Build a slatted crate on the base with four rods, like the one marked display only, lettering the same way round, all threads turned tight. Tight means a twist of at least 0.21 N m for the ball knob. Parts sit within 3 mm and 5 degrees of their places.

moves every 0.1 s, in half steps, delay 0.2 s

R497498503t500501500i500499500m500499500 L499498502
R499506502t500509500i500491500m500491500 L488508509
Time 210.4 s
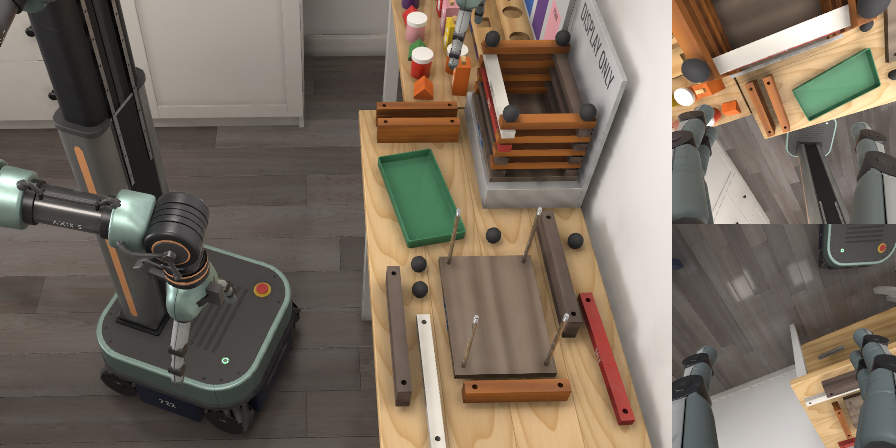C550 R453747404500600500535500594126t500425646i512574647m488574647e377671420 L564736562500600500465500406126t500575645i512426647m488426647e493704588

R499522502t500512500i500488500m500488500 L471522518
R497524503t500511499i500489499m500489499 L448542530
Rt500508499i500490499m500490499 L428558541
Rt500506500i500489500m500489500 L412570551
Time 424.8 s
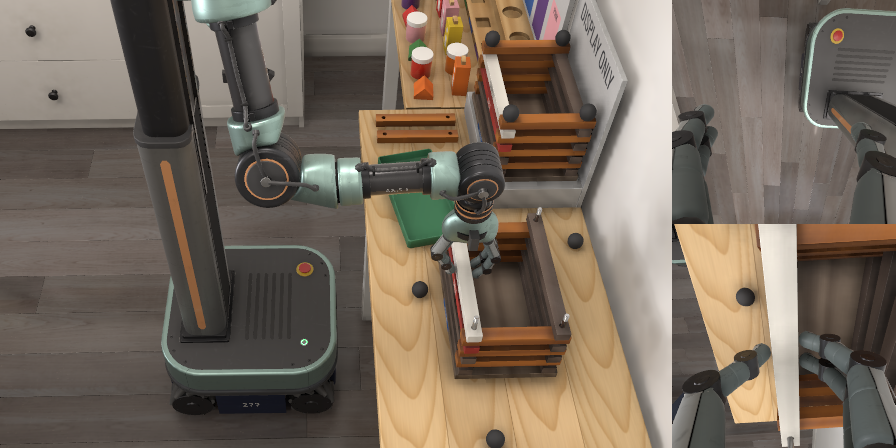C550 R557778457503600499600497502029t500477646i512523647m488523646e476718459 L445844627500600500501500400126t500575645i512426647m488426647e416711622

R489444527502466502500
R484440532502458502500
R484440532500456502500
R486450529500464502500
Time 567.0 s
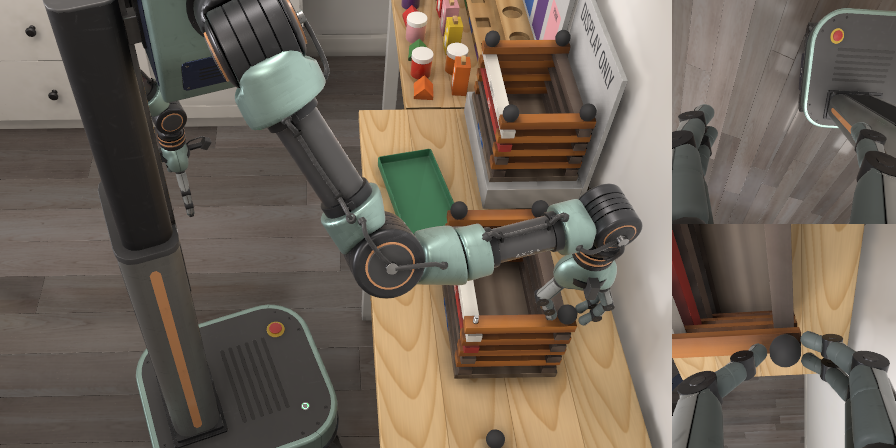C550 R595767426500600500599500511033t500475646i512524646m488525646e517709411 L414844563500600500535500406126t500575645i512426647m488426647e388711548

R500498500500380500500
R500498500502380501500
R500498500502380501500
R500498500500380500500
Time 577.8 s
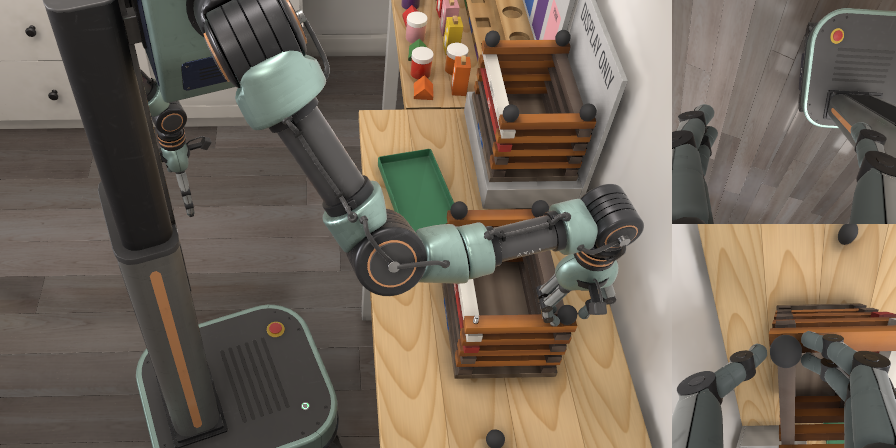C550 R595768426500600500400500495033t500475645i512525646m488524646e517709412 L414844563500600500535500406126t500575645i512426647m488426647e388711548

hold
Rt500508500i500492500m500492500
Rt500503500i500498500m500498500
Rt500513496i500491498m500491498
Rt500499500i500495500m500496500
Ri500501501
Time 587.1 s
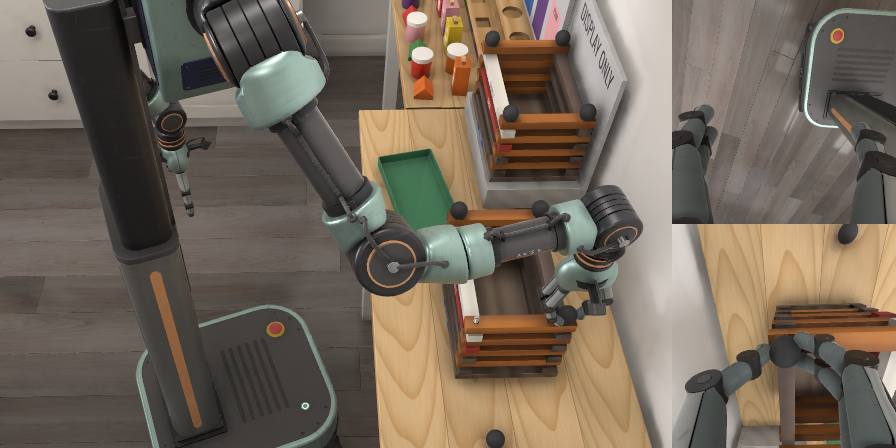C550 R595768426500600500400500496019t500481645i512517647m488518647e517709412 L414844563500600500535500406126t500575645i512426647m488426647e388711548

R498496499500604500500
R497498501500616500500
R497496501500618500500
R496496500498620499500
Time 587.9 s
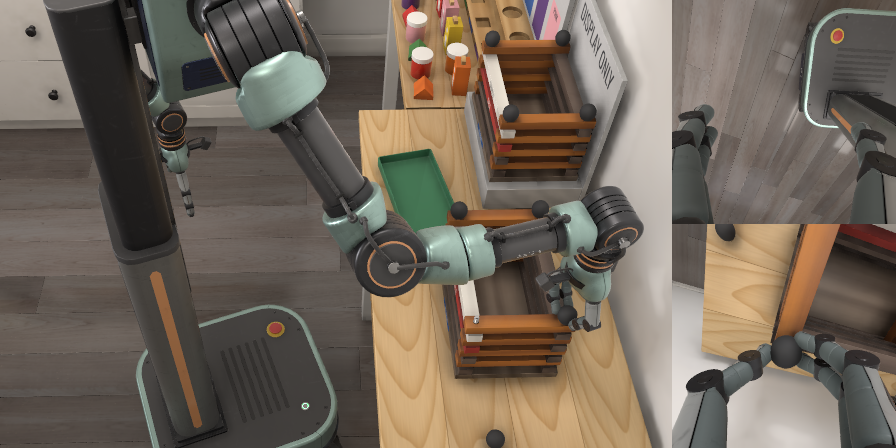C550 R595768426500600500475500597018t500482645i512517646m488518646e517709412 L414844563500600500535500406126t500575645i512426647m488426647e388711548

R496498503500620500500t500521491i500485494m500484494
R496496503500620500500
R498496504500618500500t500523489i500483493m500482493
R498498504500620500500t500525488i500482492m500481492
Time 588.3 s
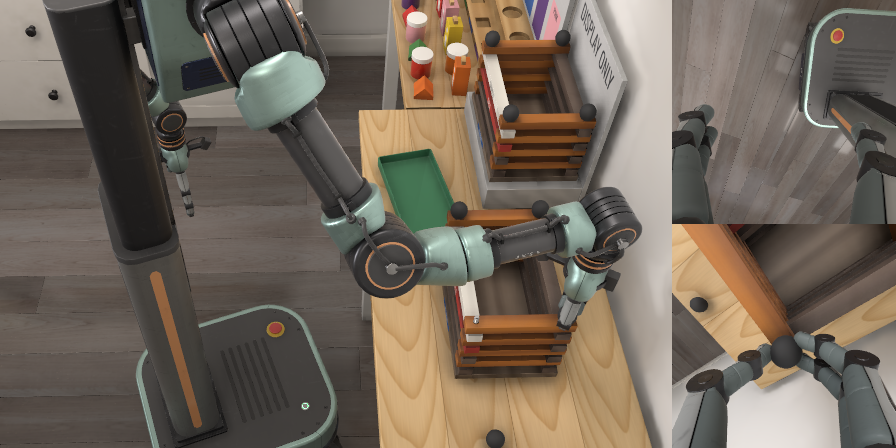C550 R595768426500600500556500583018t500482645i512517646m488518647e517709412 L414844563500600500535500406126t500575645i512426647m488426647e388711548

R498498504500620500500
R499496502500622500500t500527486i500480491m500479491
R499496502500620500500t500529485i500479491m500478490
R501496503500622500500
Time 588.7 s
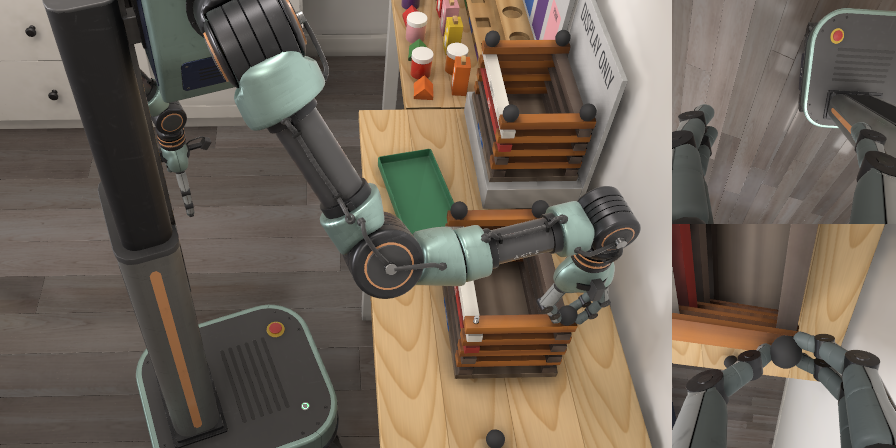C550 R595768426500600500599500513018t500482645i512517646m488518646e516710412 L414844563500600500535500406126t500575645i512426647m488426647e388711548

R501496503500618500500t500526487i500481492m500480492
R501496503500618500500t500528486i500480491m500479491
R499498502500618500500t500529485i500479491m500478491
R500498500500622500500
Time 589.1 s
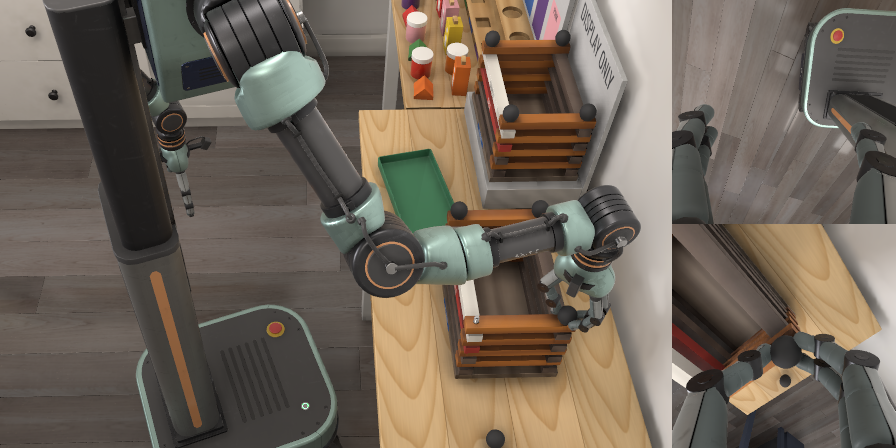C550 R595768427500600500575500434018t500482645i512517646m488517646e516710412 L414844563500600500535500406126t500575645i512426647m488426647e388711548

R500496500500620500500
R500496500500620500500
R500498500500618500500
R500498500500620500500
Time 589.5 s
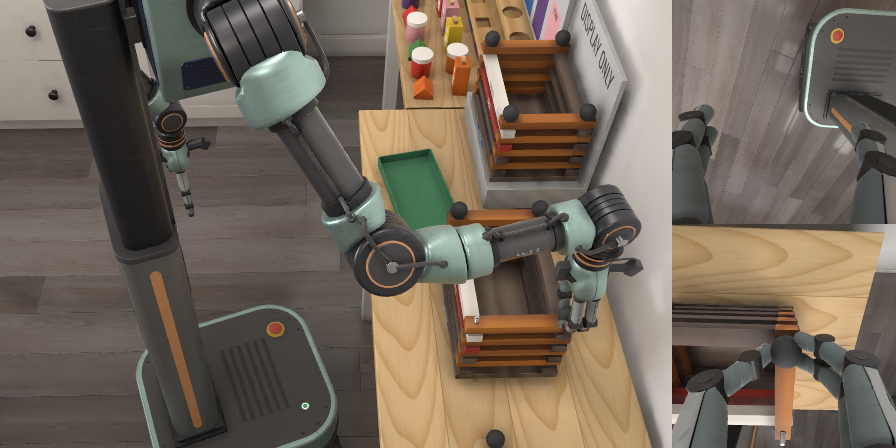C550 R595768427500600500500500400018t500482645i512517646m488518646e517710412 L414844563500600500535500406126t500575645i512426647m488426647e388711548

R500496500500618500500
R498496499500618500500
R498498499500594500500
R498496499500548500500
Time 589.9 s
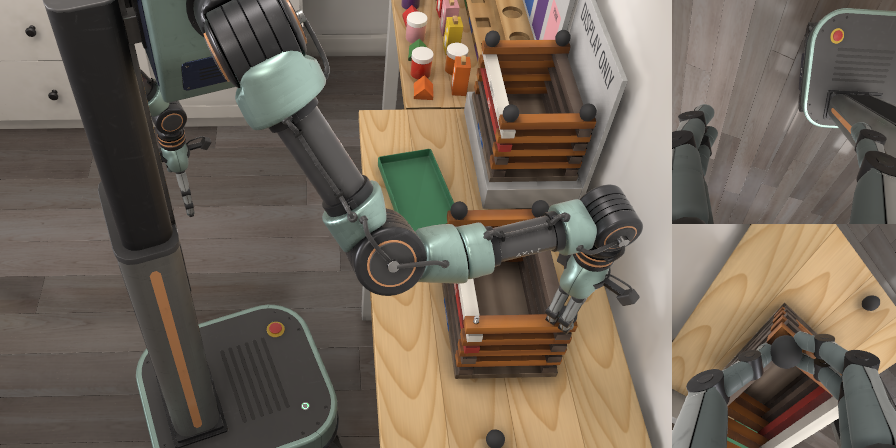C550 R595768427500600500425500434018t500483645i512517646m488518646e517710413 L414844563500600500535500406126t500575645i512426647m488426647e388711548

hold
R497496501500502500500
hold
hold
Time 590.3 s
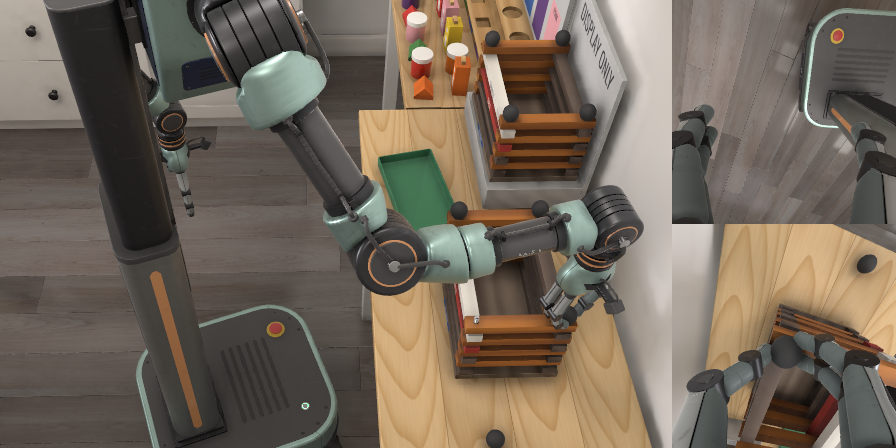C550 R596768427500600500408500461018t500483645i512517646m488518646e517709413 L414844563500600500535500406126t500575645i512426647m488426647e388711548

Rt500515494i500489496m500489496
Rt500499500i500499500m500499500
Rt500499500i500501500m500501500
Rt500498500i500502500m500502500
Rt500497500i500504500m500503500
Rt500495500i500505500m500505500
Ri500505500
Ri500503500
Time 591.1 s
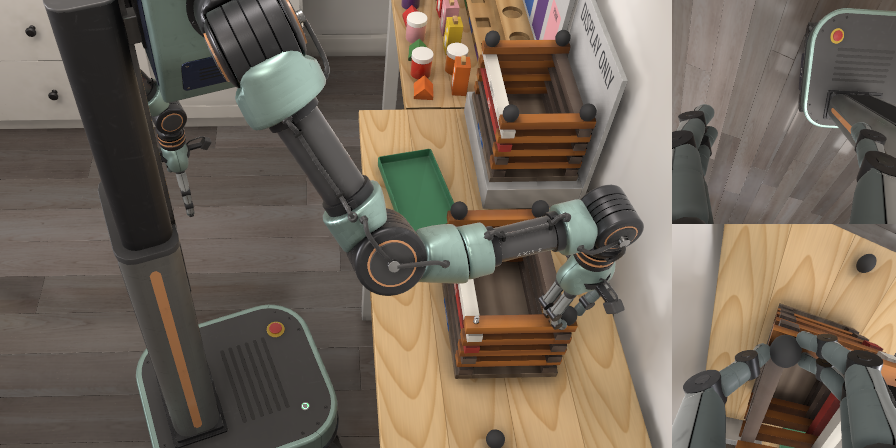C550 R595768427500600500408500461026t500478645i512521647m488521647e517709413 L414844563500600500535500406126t500575645i512426647m488426647e388711548

Ri500501500
hold
R498498499500474500500
R497498501501428498500
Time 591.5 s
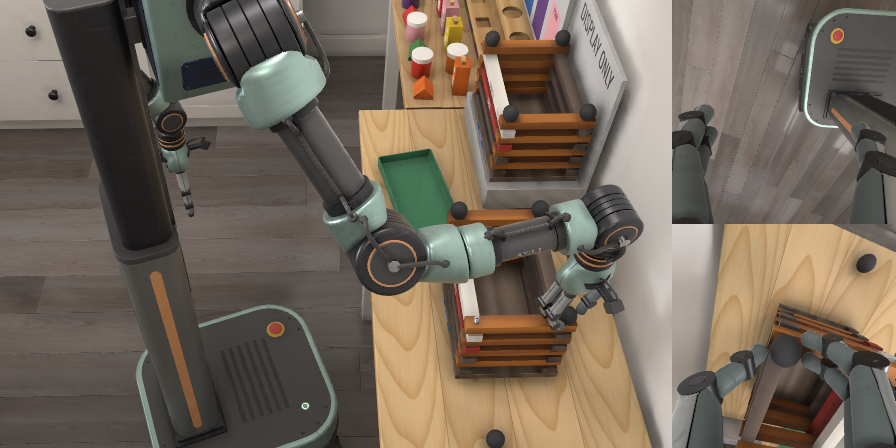C550 R595768427500600500408500461033t500475646i512525647m488525647e517709413 L414844563500600500535500406126t500575645i512426647m488426647e388711548

R497498501501396498500
R497498501500384500500
R497498501500378500500
R496498503500378500500
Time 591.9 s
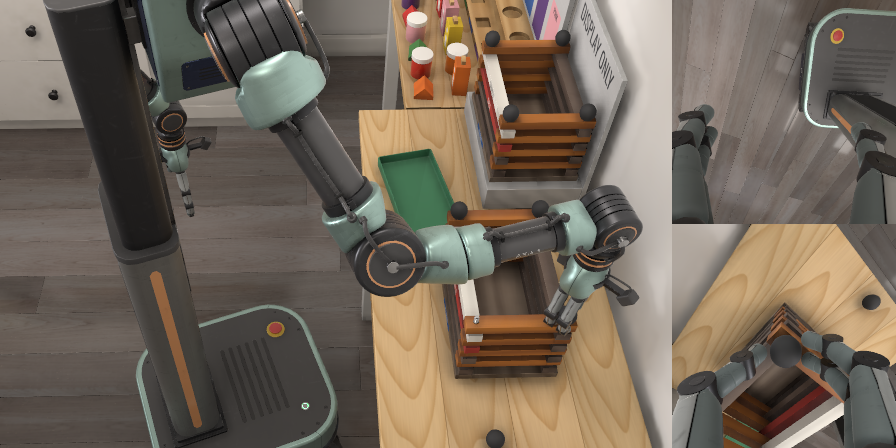C550 R595768427500600500439500420033t500475645i512525647m488525647e517709412 L414844563500600500535500406126t500575645i512426647m488426647e388711548

R497498501500378500500
R497498501500382500500
R496498500500380500500
R496498500501378498500
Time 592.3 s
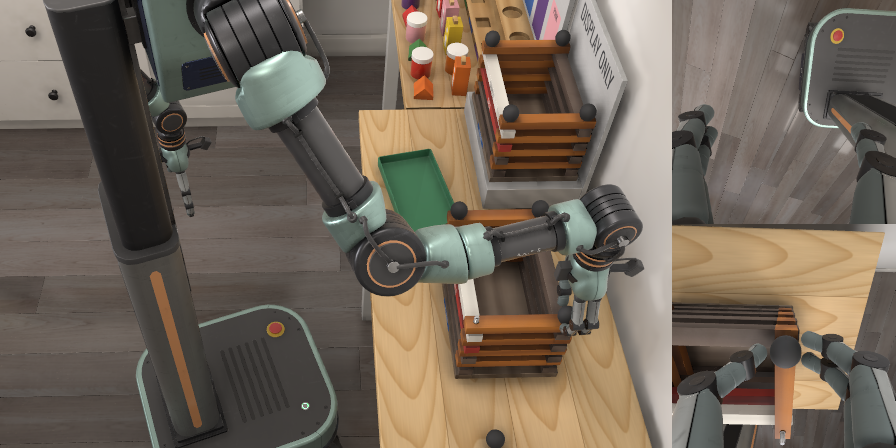C550 R595768427500600500530500405033t500475645i512525647m488525647e517709412 L414844563500600500535500406126t500575645i512426647m488426647e388711548

R496498498501380498500
R498498499500380500500
R498498499500378500500
R498498499500380500500
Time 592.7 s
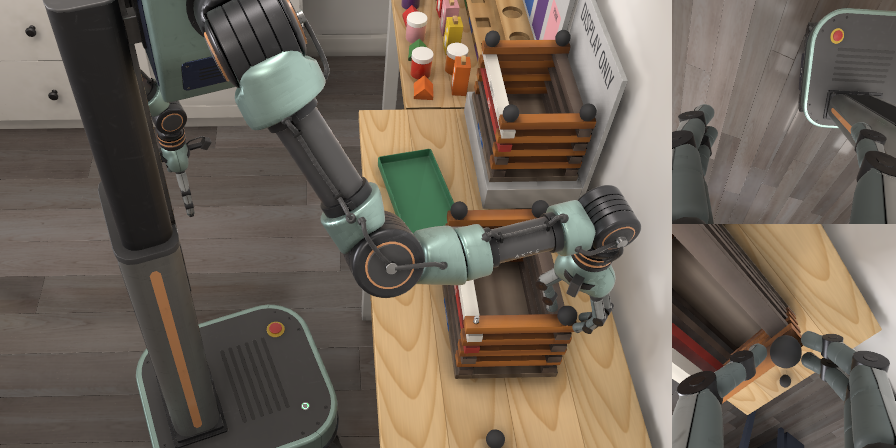C550 R595768426500600500592500461033t500475645i512525647m488525647e517710412 L414844563500600500535500406126t500575645i512426647m488426647e388711548

R498498499500380500500
R498498499500382500500
R498498499500406500500
R498498499500448500500
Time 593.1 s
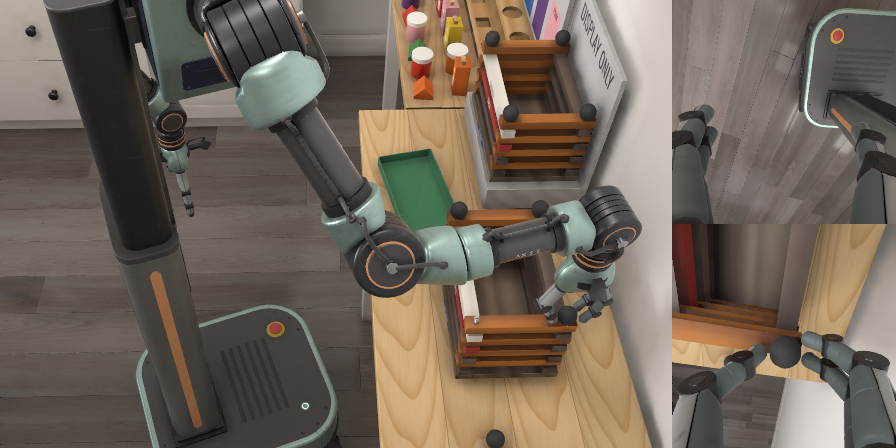C550 R595768426500600500595500533033t500475645i512525647m488525647e517709412 L414844563500600500535500406126t500575645i512426647m488426647e388711548

hold
hold
hold
hold
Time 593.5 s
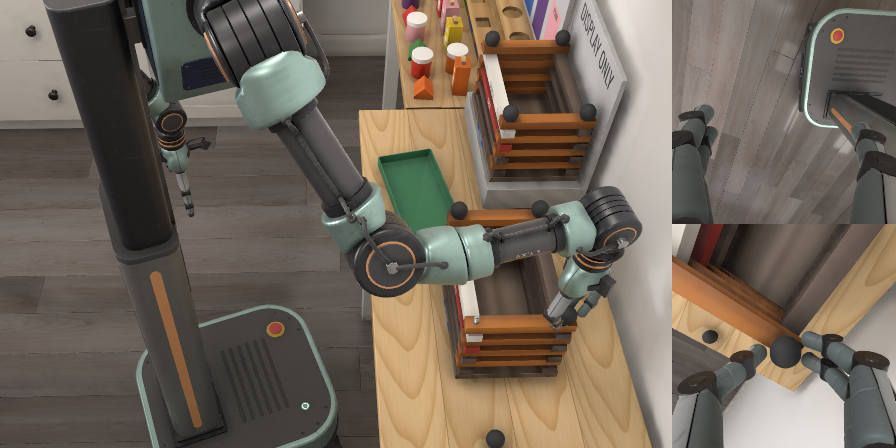C550 R595768426500600500579500562033t500475645i512525647m488525647e517709412 L414844563500600500535500406126t500575645i512426647m488426647e388711548

Rt500505500i500492500m500494500
Ri500490500
Rt500505500i500495500m500494500
Ri500499500m500494500
Rt500506498i500495498m500496498
Rt500517493i500485495m500488495
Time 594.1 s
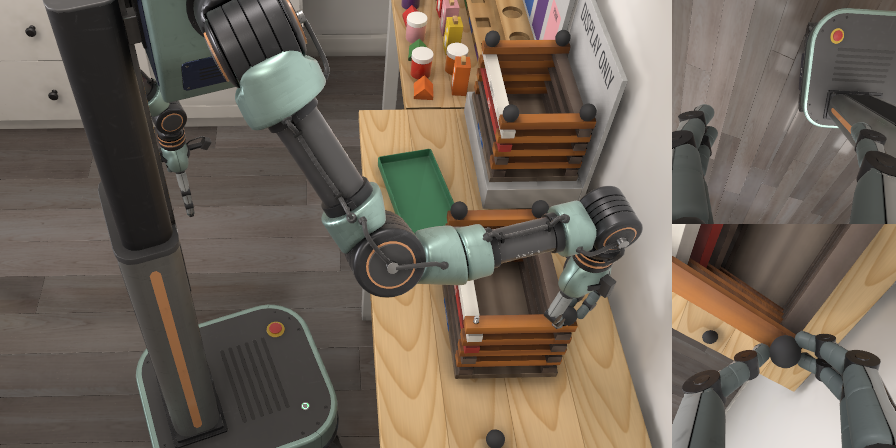C550 R595768426500600500579500561023t500479646i512519647m488519647e517709412 L414844563500600500535500406126t500575645i512426647m488426647e388711548

Rt500522490i500481493m500484493
Ri500483493
R497498501501524498500i500483493m500484494
R499498502499570497500
R499498502498606499500t500521491
R499498502500618500500
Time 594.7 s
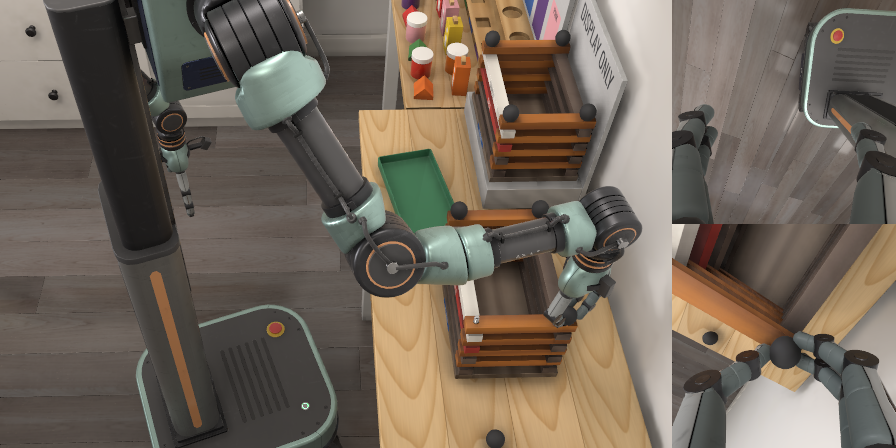C550 R595768426500600500582500557020t500481645i512516646m488518646e517709412 L414844563500600500535500406126t500575645i512426647m488426647e388711548

R499498502500620500500t500522490i500483493m500483493
R499496502500620500500i500482493m500482493
R499496502500618500500t500523490
R497498501500620500500t500524489m500481493
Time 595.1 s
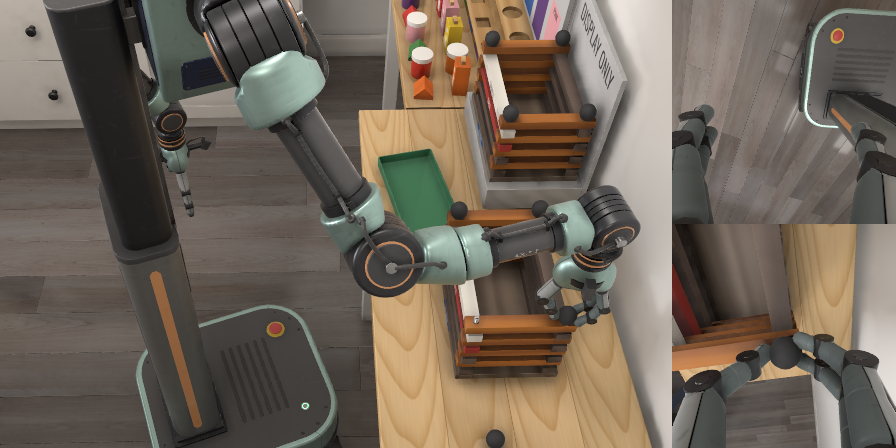C550 R595768427500600500598500482019t500481645i512516646m488518646e516710412 L414844563500600500535500406126t500575645i512426647m488426647e388711548

R497496501500620500500i500482493
R497496501500622500500t500526487i500480492m500478491
R497496501500620500500t500528486i500479491m500476490
R499496502501620498500m500476489
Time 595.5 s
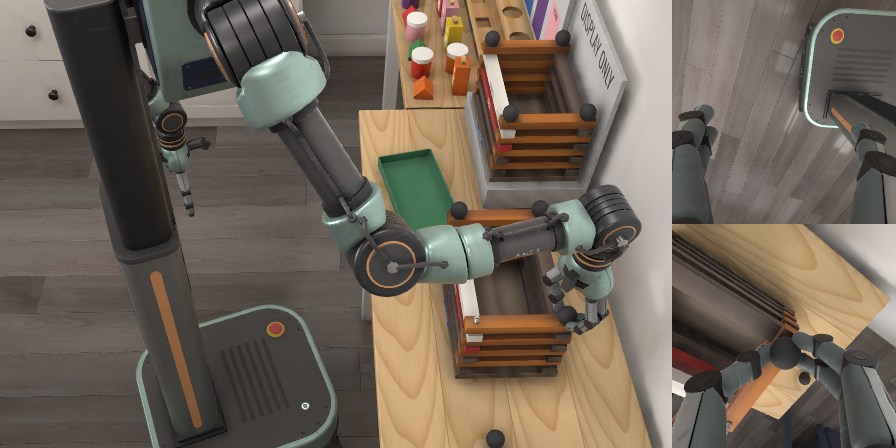C550 R595768427500600500552500414018t500481645i512515646m488519646e517710412 L414844563500600500535500406126t500575645i512426647m488426647e388711548

R499496502501600498500m500475489
R496496503500564500500i500481491
R496496503500534500500
R496496503500518500500
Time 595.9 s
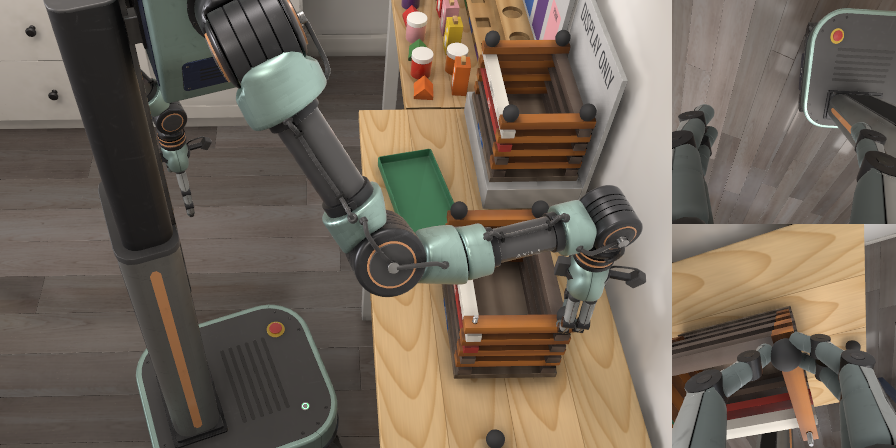C550 R596768426500600500470500405017t500482645i512513646m488519647e517710413 L414844563500600500535500406126t500575645i512426647m488426647e388711548

hold
hold
Rt500521490i500486494m500480492
Rt500507497i500495498m500493498
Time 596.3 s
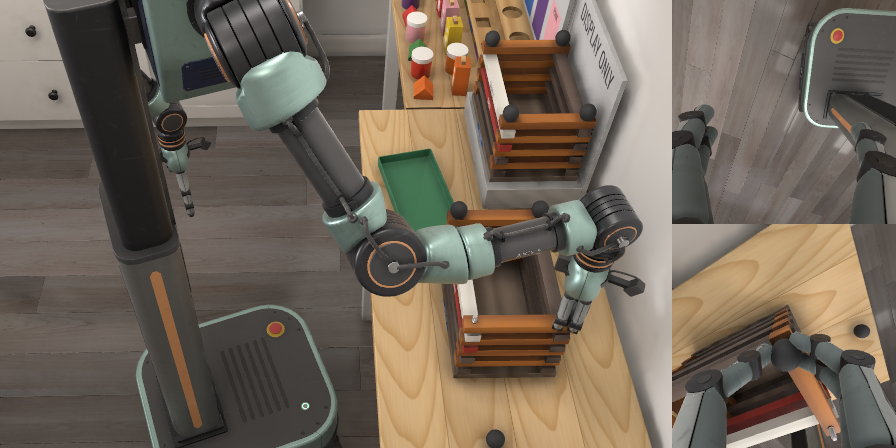C550 R595768426500600499460499408017t500482645i512513646m488519647e517710413 L414844563500600500535500406126t500575645i512426647m488426647e388711548

Rt500499500i500501500m500501500
Rt500498500i500502500m500502500
Rt500497500i500503500m500502500
Rt500496500i500504500m500503500
Rt500494500i500510500m500505499
Ri500511500
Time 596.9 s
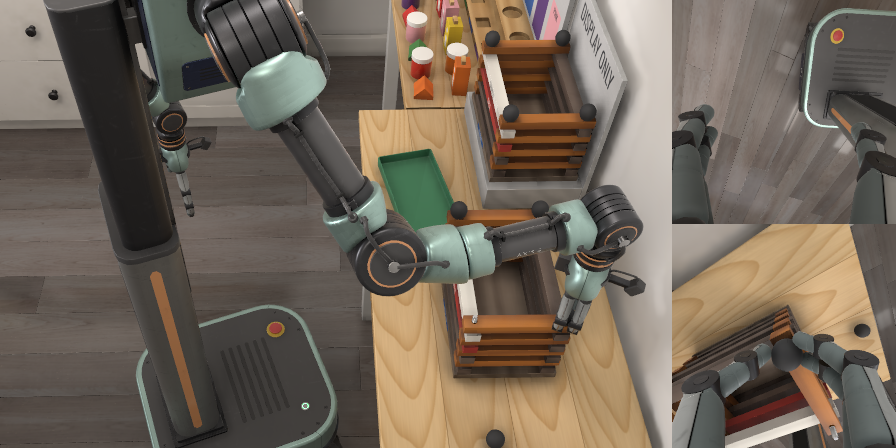C550 R595768426500600499460500409024t500479645i512517646m488523647e517710413 L414844563500600500535500406126t500575645i512426647m488426647e388711548

Rt500497501i500509500m500501500
Ri500503500
Ri500499500
hold
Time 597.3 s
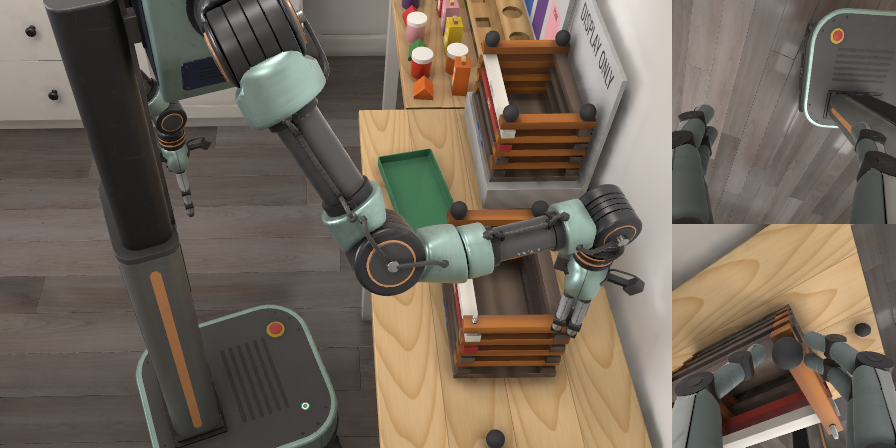C550 R595768427500600500460500409037t500473645i512528646m488527646e517710413 L414844563500600500535500406126t500575645i512426647m488426647e388711548

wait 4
R500498500
hold
hold
hold
R496498500t500509500i500492501m500491500
R491498500503500499500t500511500i500489501m500488500
Rt500504499i500498500m500497499
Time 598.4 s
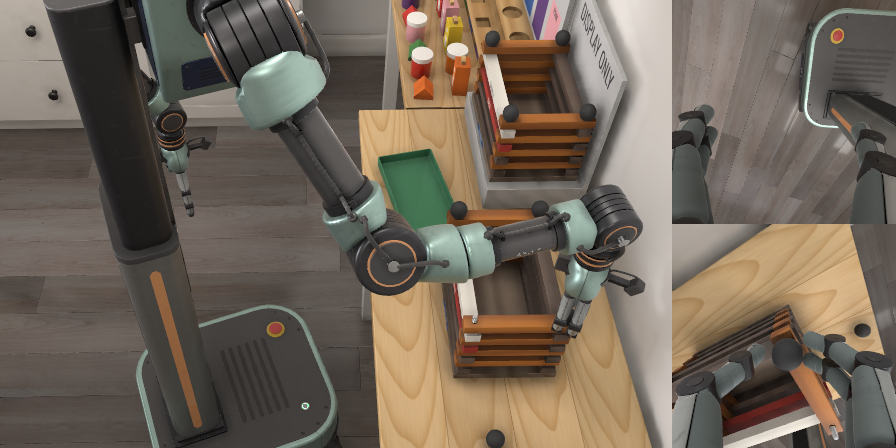C550 R595768427500600500460500409036t500473646i512526646m488526647e517710413 L414844563500600500535500406126t500575645i512426647m488426647e388711548

Rt500511496i500493497m500492497
Rt500520491i500486494m500486494
R497496501t500525488i500482493m500482493
Rt500524488i500482493
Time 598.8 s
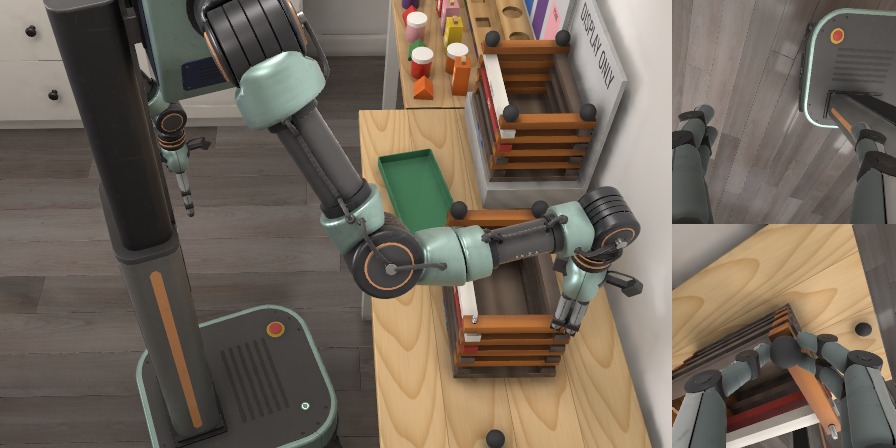C550 R595768426500600501460501409021t500481645i512519646m488518646e516710412 L414844563500600500535500406126t500575645i512426647m488426647e388711548

Rt500527487i500479492m500479492
Rt500528485i500478491m500478491
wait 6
R497494501500506500500
R497494501500528500500
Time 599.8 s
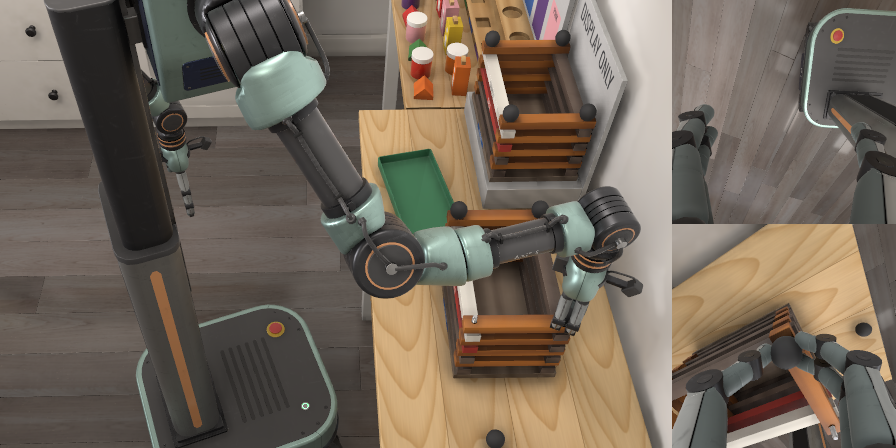C550 R595769427500600501460501408018t500482645i512518646m488517646e516710412 L414844563500600500535500406126t500575645i512426647m488426647e388711548

R497496501500550500500
R497496501500550500500
R498496499500534500500
R498496499500520500500
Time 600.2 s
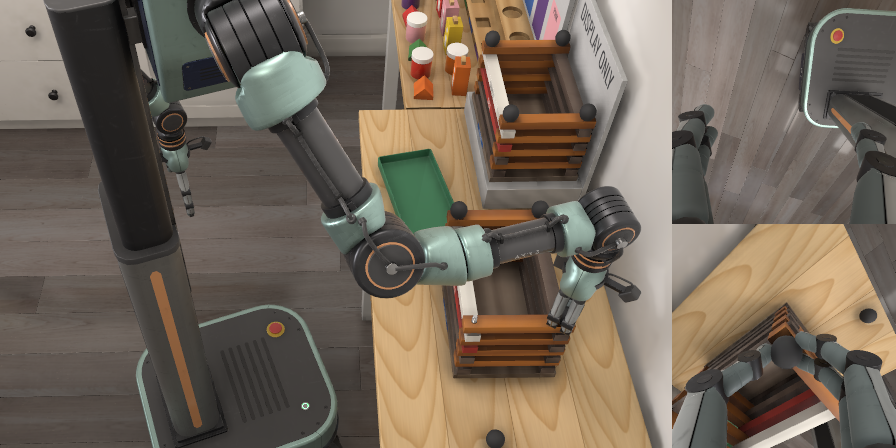C550 R595769427500600500441500419019t500482645i512518646m488518646e516710412 L414844563500600500535500406126t500575645i512426647m488426647e388711548

R498496499500512500500
R498496499500508500500
hold
hold
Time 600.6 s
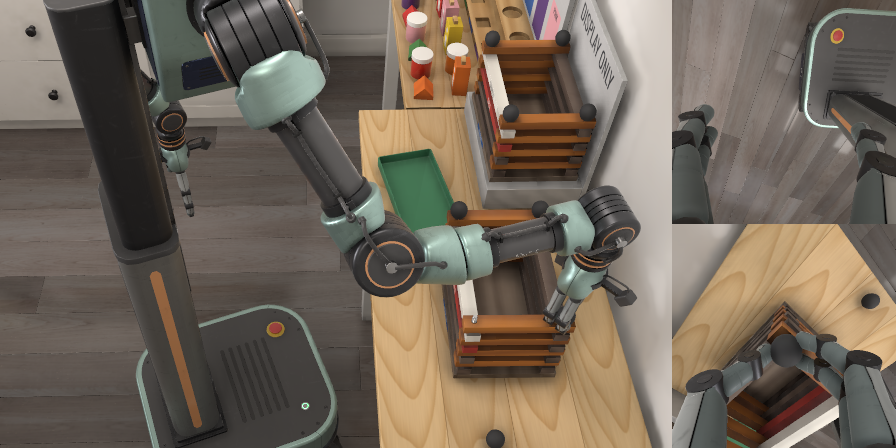C550 R594768427500600500432500427019t500482645i512519646m488517646e516710412 L414844563500600500535500406126t500575645i512426647m488426647e388711548

Rt500522490i500483494m500484494
Rt500508497i500494498m500494498
Rt500499500i500501500m500501500
Rt500498500i500502500m500502500
Rt500497500i500503500m500503500
Rt500497500i500504500m500504500
Rt500494500i500504500m500505500
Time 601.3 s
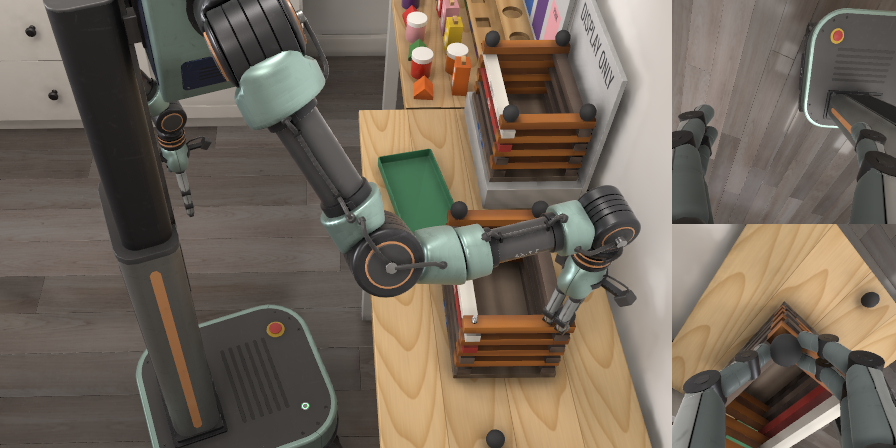C550 R594768427500600500431500428024t500479645i512521647m488520646e516710412 L414844563500600500535500406126t500575645i512426647m488426647e388711548

Ri500503500m500505500
Ri500502500
hold
hold
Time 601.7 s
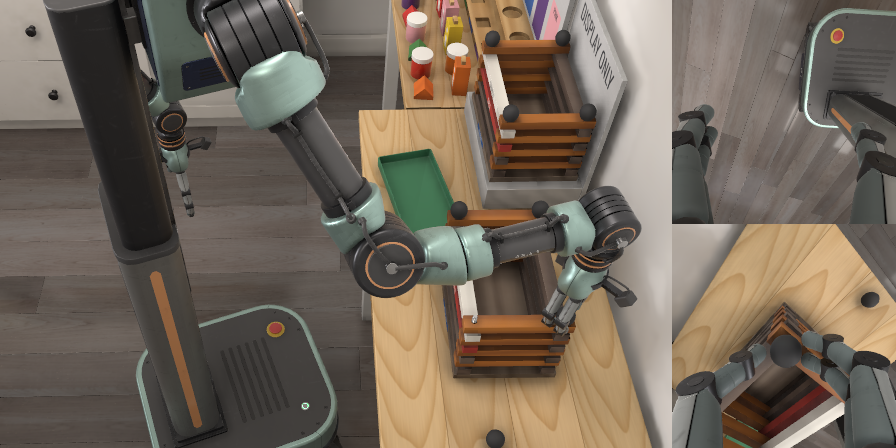C550 R595768426500600500430500428035t500473645i512525647m488525646e517710412 L414844563500600500535500406126t500575645i512426647m488426647e388711548

hold
R500486500500482500500t500497500i500503500m500503500
R498472499501462498500
R498454499501438498500
R497446501498422499500
R496446498498414499500
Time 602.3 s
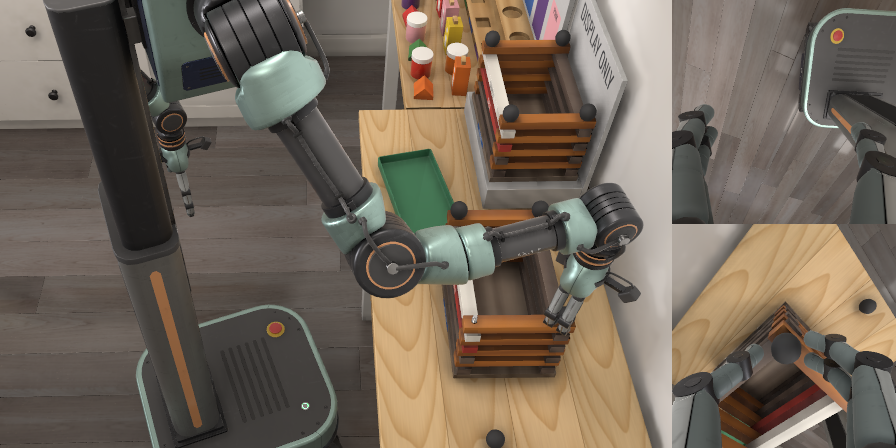C550 R595766426500600501440500420040t500471645i512528647m488528646e517709411 L414844563500600500535500406126t500575645i512426647m488426647e388711548

R494452495500408500500
R488468487500410500500
R484484483500410500500
R479502476500408500500
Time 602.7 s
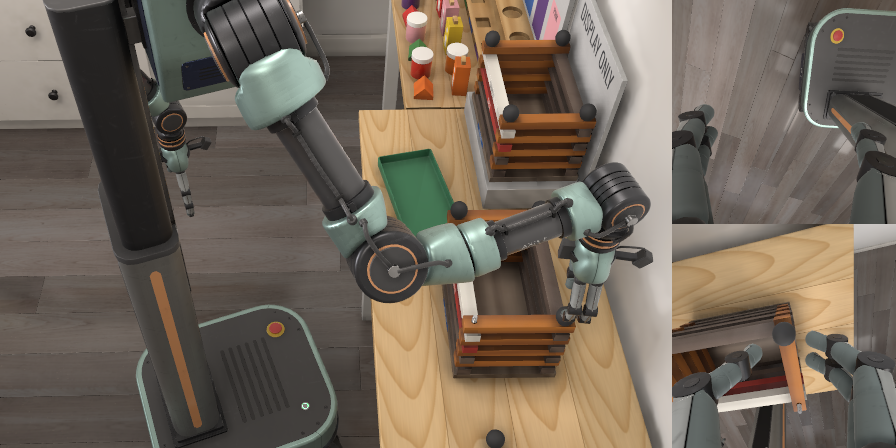C550 R594756426500600500495500400042t500470645i512529647m488529646e517706407 L414844563500600500535500406126t500575645i512426647m488426647e388711548

R473522469500410500500
R467544459500410500500
R460562451500408500500
R459570448500410500500
